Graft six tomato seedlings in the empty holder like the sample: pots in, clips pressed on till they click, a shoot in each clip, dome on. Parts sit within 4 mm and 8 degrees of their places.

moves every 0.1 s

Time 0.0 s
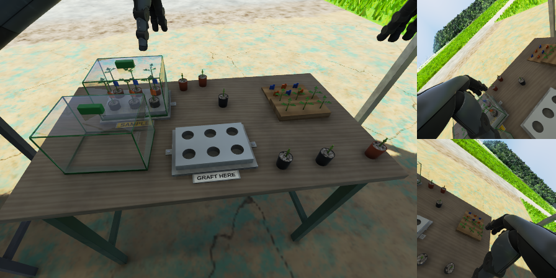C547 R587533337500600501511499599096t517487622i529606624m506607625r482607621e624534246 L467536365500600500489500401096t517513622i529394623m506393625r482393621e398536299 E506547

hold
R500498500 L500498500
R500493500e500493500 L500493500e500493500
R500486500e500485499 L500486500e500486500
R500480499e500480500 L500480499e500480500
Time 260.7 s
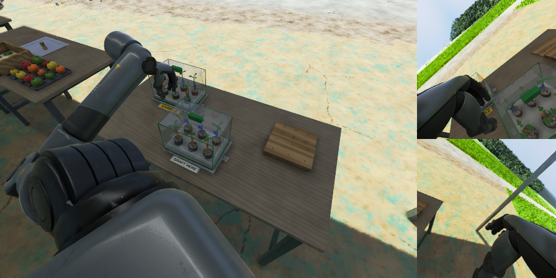C550 R637531243501600500578499562096t517487622i529606623m506607625r482607621e598532153 L462603394502600502452502412037t517480624i526427624m506427625r487460567e410590299 E552550

hold
hold
hold
L500500500
hold
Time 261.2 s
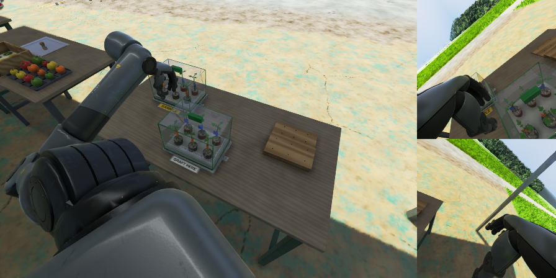C550 R637531243501600500578499562096t517487622i529606623m506607625r482607621e598532153 L462603394502600502452502412037t517480624i526427624m506427625r487460567e410590299 E552550

done
